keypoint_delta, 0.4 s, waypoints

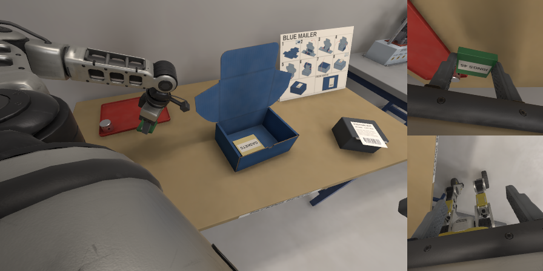R 293 209 33, 0 100 -1, 73 0 -68, 91. L -188 403 406, -43 90 9, -20 1 -98, 54. Base. Head 43 49. Camera 522, 0 75 66, 100 0 0

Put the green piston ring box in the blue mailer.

R500500500 L633482418517500474480502467 B500500500 E500500
